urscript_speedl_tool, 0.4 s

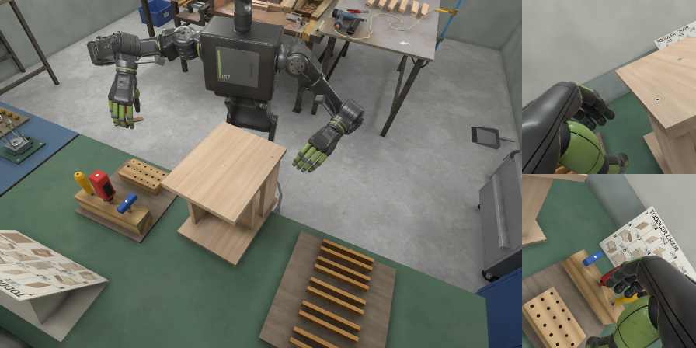R -391 652 768, -9 100 0, -3 -1 -100, 68, tips 15 5 124, 21 88 126, 4 88 125, -13 88 121, -27 90 109. L 162 672 614, -50 83 -24, 44 48 76, 46, tips 15 -17 125, 21 -77 126, 4 -77 125, -12 -77 122, -28 -78 109. Base. Camera 1778, 4 77 64, 100 -6 0

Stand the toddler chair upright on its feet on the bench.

speedl(in_tool([0.001, -0.002, -0.001, 0.00, 0.00, 0.00]), a=5) # right
rq_move(75) # right
set_thumb([0.000, 0.000, 0.000]) # right
set_index([0.000, 0.000, 0.000]) # right
set_middle([0.000, 0.000, 0.000]) # right
set_ring([0.000, 0.000, 0.000]) # right
set_little([0.000, 0.000, 0.000]) # right
speedl(in_tool([-0.026, 0.138, 0.109, 0.59, 0.16, 0.28]), a=5) # left
rq_move(144) # left
set_thumb([-0.002, -0.003, -0.001]) # left
set_index([0.000, 0.004, -0.001]) # left
set_middle([0.000, 0.006, -0.002]) # left
set_ring([0.000, 0.000, 0.000]) # left
set_little([0.000, 0.000, 0.000]) # left
set_base([0.000, 0.000, 0.000])
